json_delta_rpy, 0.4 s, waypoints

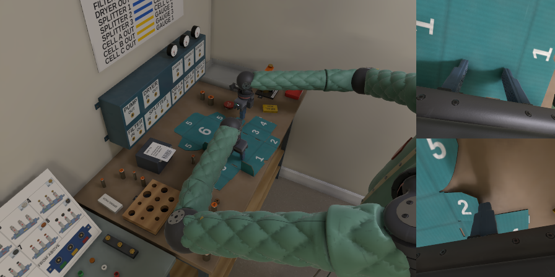R 791 -422 33, 0 -1 -100, -3 -100 1, 0. L 688 -197 17, 0 -31 -95, -100 1 0, 60. Camera 232 676 1034, 41 -60 -69, -81 -58 1

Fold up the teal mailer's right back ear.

{"right": {"position": {"x": -0.9, "y": 26.8, "z": 23.2}, "rotation": {"roll": 1.0, "pitch": 0.2, "yaw": 0.4}}, "left": {"position": {"x": -1.9, "y": -0.9, "z": -10.6}, "rotation": {"roll": 0.0, "pitch": 0.0, "yaw": -0.3}}}
